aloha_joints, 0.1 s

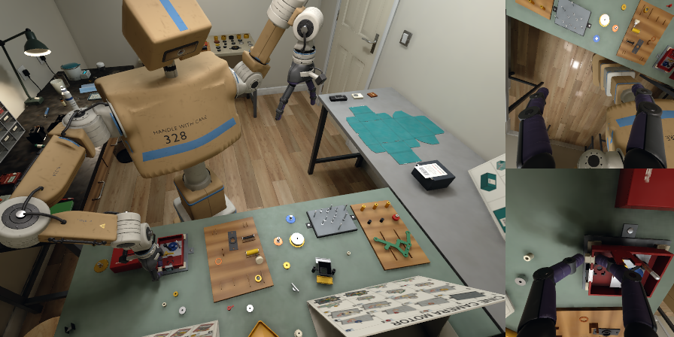R joints 85 43 -121 114 -59 -17 1, 292 -294 36, -1 1 -100, -92 39 1, 16, tips 0 -17 145, 0 16 146. L joints 165 28 -129 106 -84 61 -123, 298 282 478, 0 0 -100, 0 -100 0, 126, tips 0 75 146, 0 -74 147. Torso joints 587. Base. Camera 767 -220 888, -58 40 -71, 58 81 -1
[2.881, 0.489, -2.249, 1.843, -1.469, 1.056, -2.144, 1.00, 0.000, 0.075, 0.146, 0.000, -0.074, 0.147, 1.484, 0.751, -2.109, 1.996, -1.034, -0.291, 0.012, 0.13, 0.000, -0.017, 0.145, 0.000, 0.016, 0.146, 0.587, 0.000, 0.000, 0.000]

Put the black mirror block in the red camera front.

[2.881, 0.489, -2.249, 1.842, -1.469, 1.057, -2.144, 1.00, 0.000, 0.075, 0.146, 0.000, -0.074, 0.147, 1.484, 0.751, -2.109, 1.996, -1.034, -0.291, 0.012, 0.17, 0.000, -0.019, 0.146, 0.000, 0.018, 0.146, 0.587, 0.000, 0.000, 0.000]
